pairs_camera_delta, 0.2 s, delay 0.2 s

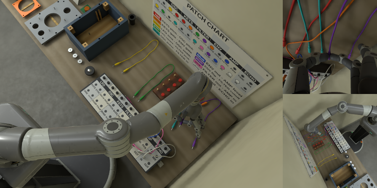R 199 134 1152, -9 61 79, 87 43 -23, 3, tips 0 -16 159, 30 95 176, 0 10 161, -30 95 176. Base. Camera 1184, -2 -32 -95

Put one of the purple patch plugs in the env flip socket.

position x=+0 y=-18 z=-84 rotation rx=-6.1 ry=+10.8 rz=-2.4 grip=-3 thumb thumb_x=+0 thumb_y=+19 thumb_z=-13 index index_x=+0 index_y=+0 index_z=+0 middle middle_x=+0 middle_y=-29 middle_z=-22 ring ring_x=+0 ring_y=+0 ring_z=+0 | base forward=+0 left=+0 turn_left=+0.0
